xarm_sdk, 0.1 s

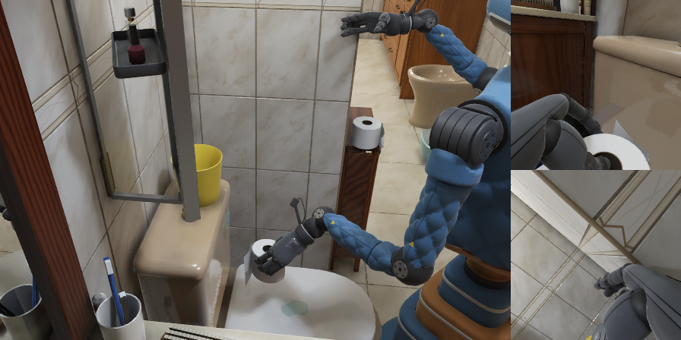R 577 -23 1230, -9 99 -6, 99 9 -4, 96, tips 17 -13 122, 29 106 124, 6 107 125, -18 107 121. L 446 453 662, 60 23 -77, 36 -93 0, 21, tips 17 -27 123, 25 -63 124, 6 -66 124, -14 -62 120. Camera -306 1072 1629, 65 -51 -56, -62 -79 0
right.set_servo_cartesian([577.0, -23.2, 1229.6, -145.2, -85.6, 60.5])
right.set_gripper_position(850)
right.move_thumb(16.8, -12.7, 121.9)
right.move_index(29.1, 105.9, 123.5)
right.move_middle(5.6, 107.0, 124.6)
right.move_ring(-18.0, 106.8, 121.1)
left.set_servo_cartesian([445.7, 452.6, 661.6, -179.8, -40.0, 20.8])
left.set_gripper_position(182)
left.move_thumb(16.6, -27.4, 122.8)
left.move_index(25.0, -63.5, 123.8)
left.move_middle(5.6, -65.6, 123.9)
left.move_ring(-13.9, -62.1, 120.0)

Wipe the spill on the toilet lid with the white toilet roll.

right.set_servo_cartesian([577.0, -23.1, 1229.5, -145.7, -85.7, 61.0])
left.set_servo_cartesian([450.9, 446.0, 613.2, -179.8, -40.0, 15.3])
left.set_gripper_position(53)
left.move_thumb(20.7, -58.5, 110.5)
left.move_index(23.4, -46.4, 117.4)
left.move_middle(5.6, -55.9, 119.6)
left.move_ring(-13.3, -57.9, 118.4)
